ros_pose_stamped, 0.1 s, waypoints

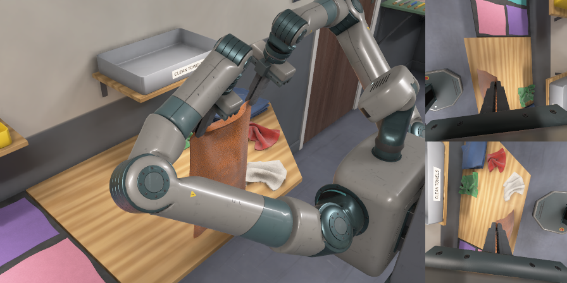R 451 31 436, 40 0 -92, -92 0 -40, 4. L 445 253 434, 41 0 -91, 91 1 41, 4. Base. Camera -207 891 1015, 57 -60 -56, -73 -69 0
right_pose: {position: {x: 0.4506, y: 0.0306, z: 0.4360}, orientation: {x: -0.693, y: 0.691, z: -0.147, w: 0.144}}
right_gripper: {position: 0.0040}
left_pose: {position: {x: 0.4449, y: 0.2529, z: 0.4344}, orientation: {x: 0.688, y: 0.695, z: 0.148, w: 0.149}}
left_gripper: {position: 0.0041}
base: {forward: 0.0000, left: 0.0000, turn_left: 0.000}

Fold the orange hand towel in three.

right_pose: {position: {x: 0.4284, y: 0.0297, z: 0.4253}, orientation: {x: -0.694, y: 0.691, z: -0.147, w: 0.140}}
right_gripper: {position: 0.0000}
left_pose: {position: {x: 0.4231, y: 0.2518, z: 0.4239}, orientation: {x: 0.688, y: 0.696, z: 0.144, w: 0.148}}
left_gripper: {position: 0.0000}
base: {forward: 0.0003, left: -0.0005, turn_left: 0.000}
